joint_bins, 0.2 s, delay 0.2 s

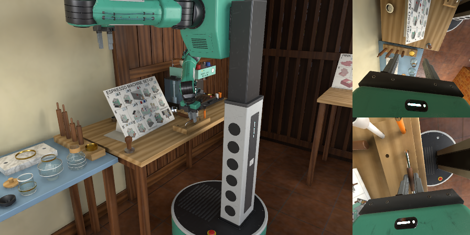R joints 51 0 -126 105 -131 86 34, 185 7 56, 0 -26 -97, -100 0 0, 14. L joints 96 74 -86 124 97 -97 -39, 454 361 488, 1 0 -100, -100 -1 -1, 64. Torso joints 814. Base. Camera -695 1198 628, 60 -71 -35, -77 -64 -2

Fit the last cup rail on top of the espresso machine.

130 128 130 133 130 132 130 0 128 128 128 128 128 128 128 149 128 128 128 128
